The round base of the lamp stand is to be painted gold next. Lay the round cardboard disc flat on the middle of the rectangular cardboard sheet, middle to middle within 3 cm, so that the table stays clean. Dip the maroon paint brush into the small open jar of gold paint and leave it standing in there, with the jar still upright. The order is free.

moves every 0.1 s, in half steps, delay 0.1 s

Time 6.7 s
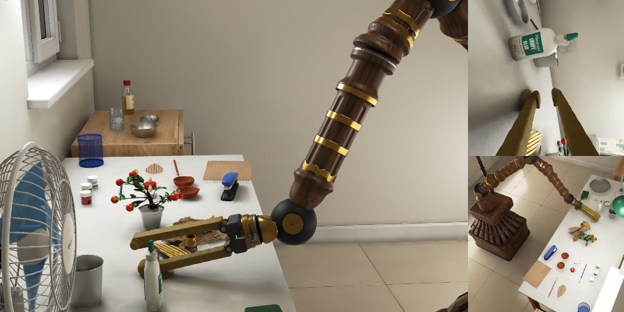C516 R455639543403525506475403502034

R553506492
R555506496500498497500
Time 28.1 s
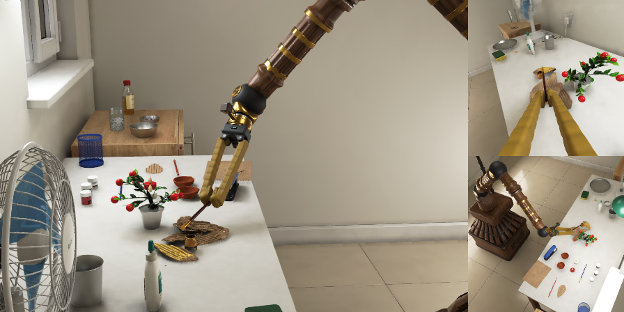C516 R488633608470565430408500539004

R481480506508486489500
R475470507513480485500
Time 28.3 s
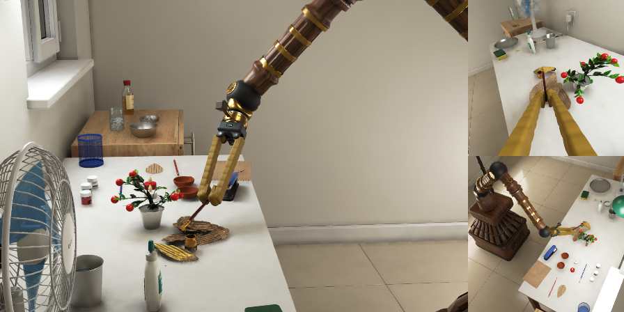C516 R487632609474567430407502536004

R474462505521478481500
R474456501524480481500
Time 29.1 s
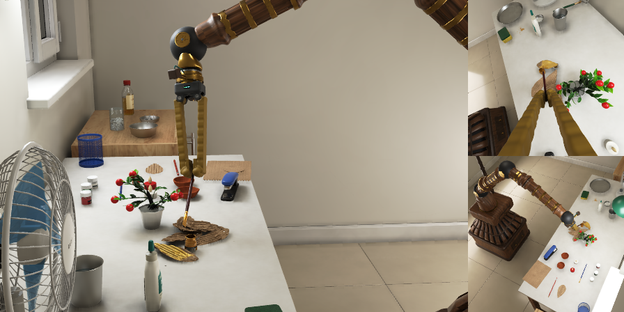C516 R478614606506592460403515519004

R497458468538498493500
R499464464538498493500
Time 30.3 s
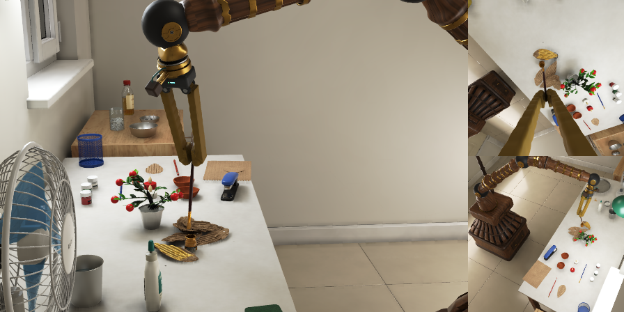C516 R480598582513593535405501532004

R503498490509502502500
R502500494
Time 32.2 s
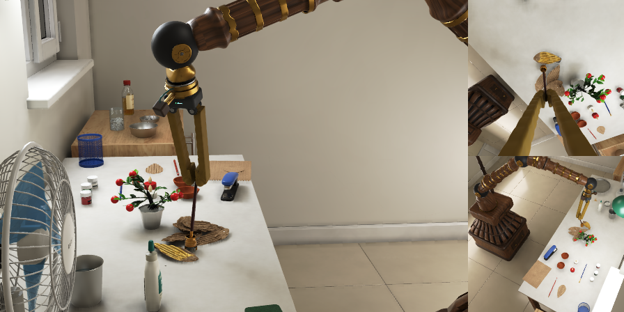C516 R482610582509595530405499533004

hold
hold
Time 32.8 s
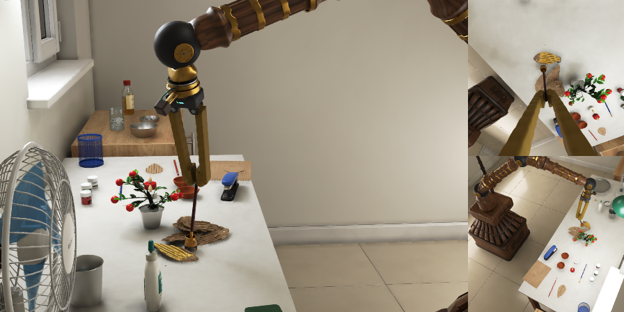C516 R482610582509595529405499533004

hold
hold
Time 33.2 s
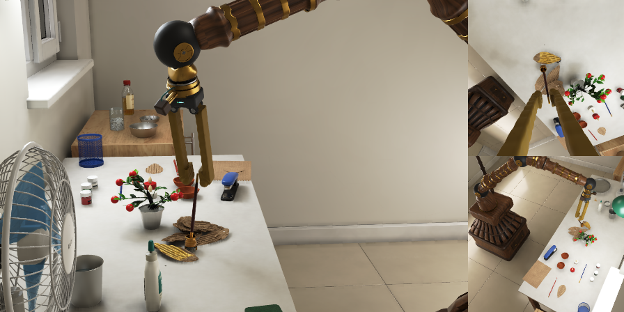C516 R482610582509595529405499533022

R501478496500500500540
R496458492500500500540
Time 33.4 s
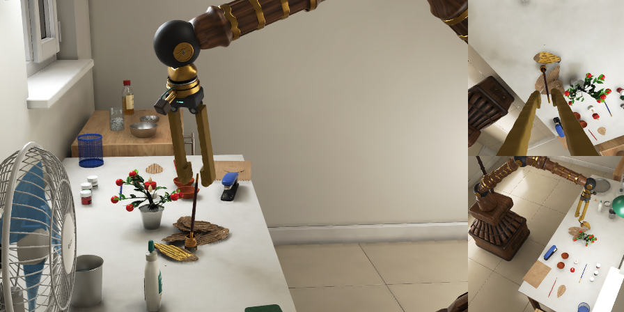C516 R482610582509595529405499533034

R496444489500500500540
R497432488500500500538
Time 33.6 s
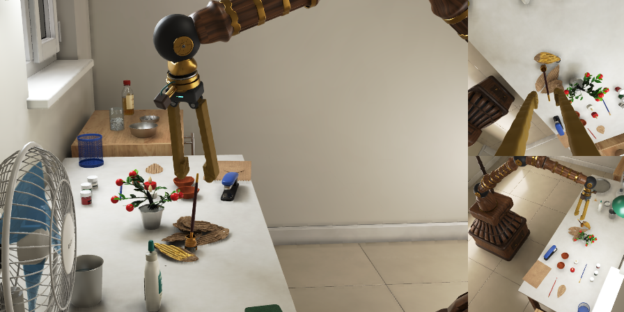C516 R482606581509595529405499533052

R496428485
R496430485
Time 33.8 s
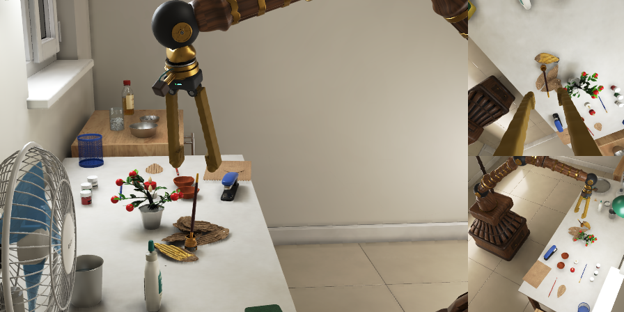C516 R481596580509595529405499532074

R497438488
R496454492
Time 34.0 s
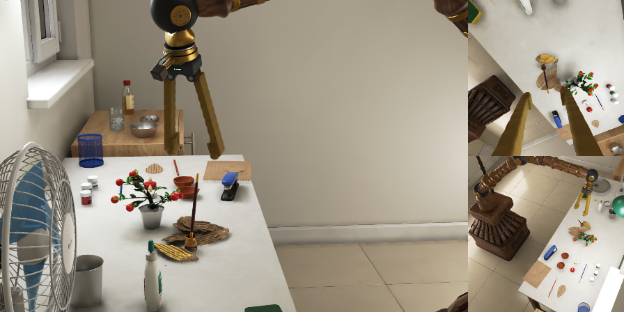C516 R481591578509595529405499532088

R496470495
R500486497
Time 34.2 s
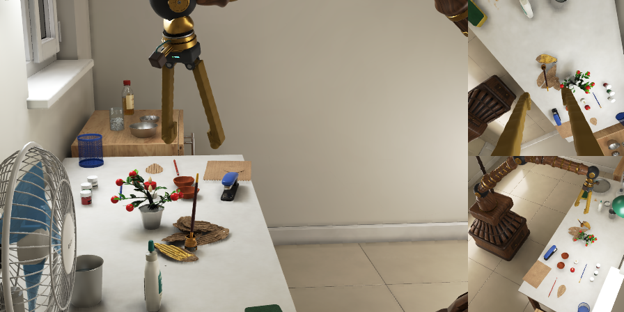C516 R480585577508595529405499532090

hold
hold
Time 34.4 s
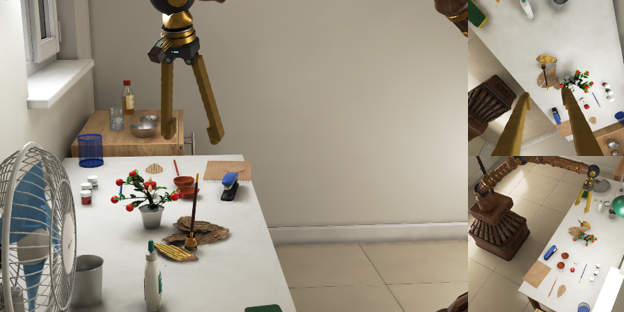C516 R480584577509595529405499533090

hold
hold
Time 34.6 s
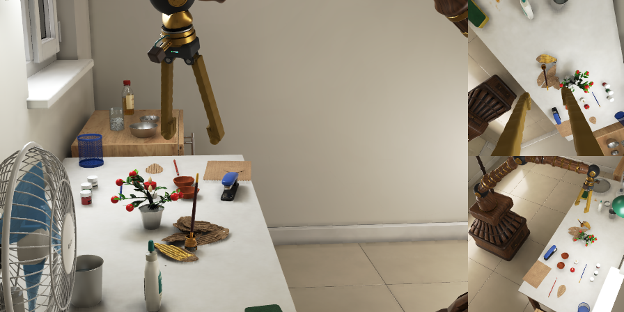C516 R480584577509595529405499533090

hold
hold
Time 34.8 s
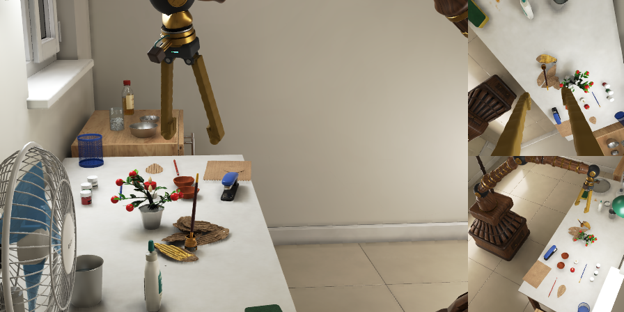C516 R480584577509595529405499533090

hold
hold
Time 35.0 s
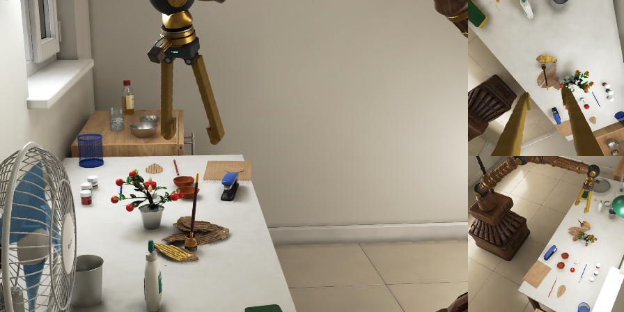C516 R480584577509595529405499533090

hold
hold
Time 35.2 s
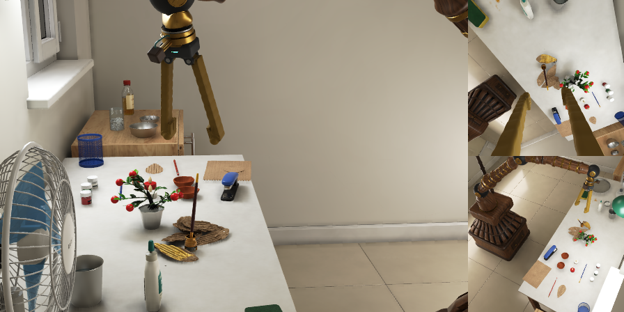C516 R480584577509595529405499533090

hold
hold
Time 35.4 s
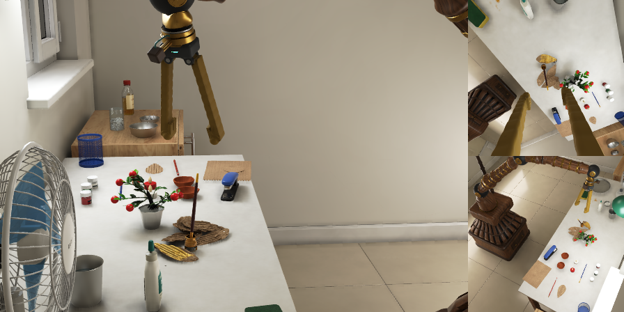C516 R480584577509595529405499533090

hold
hold
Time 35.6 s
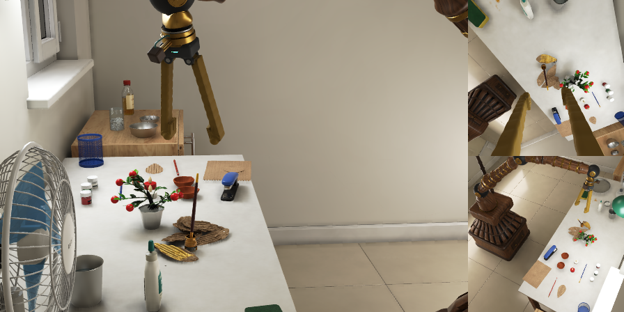C516 R480584577509595529405499533090

hold
hold
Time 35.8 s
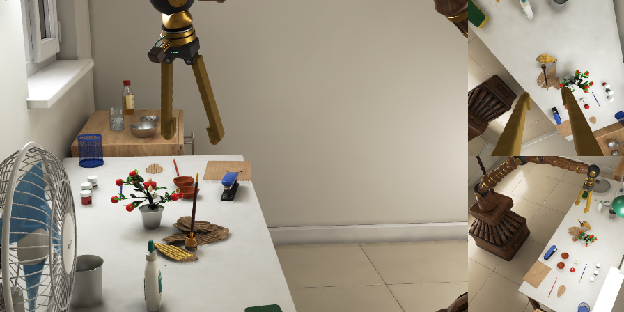C516 R480584577509595529405499533090

done
